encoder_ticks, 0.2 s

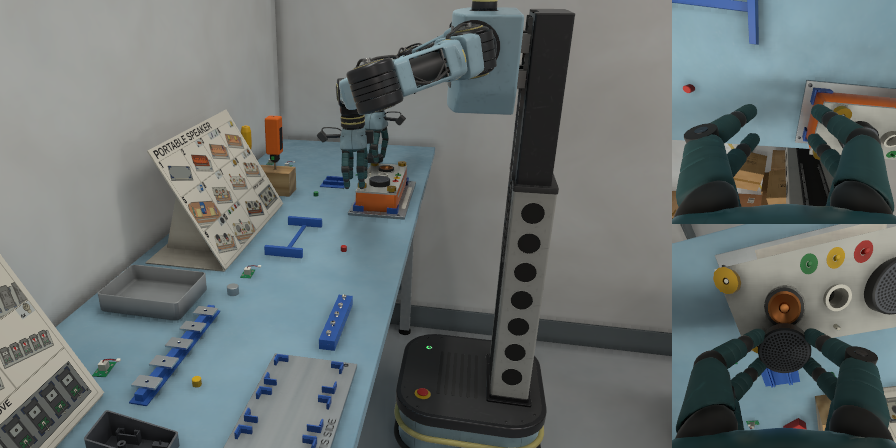R joints 60 41 -84 126 63 -91 3, 334 -97 107, 1 0 -100, 18 98 0, 39, tips 19 -27 130, 19 28 131, -19 29 131, -19 -27 131. L joints 78 55 -99 128 -104 80 -11, 337 163 119, -6 -1 -100, 9 -100 0, 56, tips 19 36 131, 19 -36 131, -19 -36 131, -19 36 131. Torso joints 756. Base. Camera 64 1582 597, 21 -90 -39, -98 -22 -1
2728,2518,1093,3476,2764,1009,2083,39,19,-27,130,19,28,131,-19,29,131,-19,-27,131,2931,2677,927,3509,863,2962,1929,56,19,36,131,19,-36,131,-19,-36,131,-19,36,131,756,0,0,2048

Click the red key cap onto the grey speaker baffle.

2726,2517,1090,3479,2765,1004,2083,24,18,-8,125,21,-4,118,-17,-3,119,-17,5,118,2935,2827,928,3510,893,2956,1777,56,19,36,131,19,-36,131,-19,-36,131,-19,36,131,756,0,0,2048
